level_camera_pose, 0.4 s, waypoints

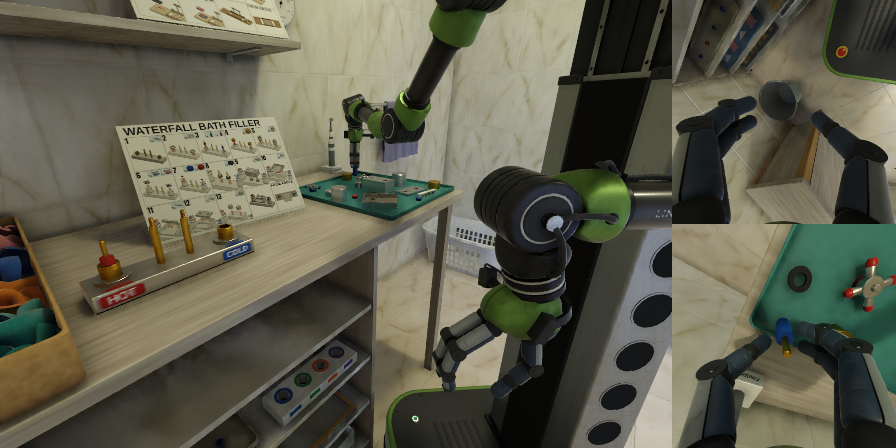R 75 256 1353, -1 100 -6, -12 -6 -99, 28, tips 0 -23 145, 12 22 147, -12 23 147. L 169 341 310, -38 93 -1, 93 38 4, 60, tips 0 39 145, 12 -38 146, -12 -38 146. Base. Camera 314, -1 36 93, 100 2 0
R519564588499600494488494401028t500500500i500500500m500500500 L542585328462593499593538504060t500500500i500500500m500500500 B500500500

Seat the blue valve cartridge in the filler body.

R519565588499600494488494401026t500502500i500497500m500497500 Li500499500m500499500
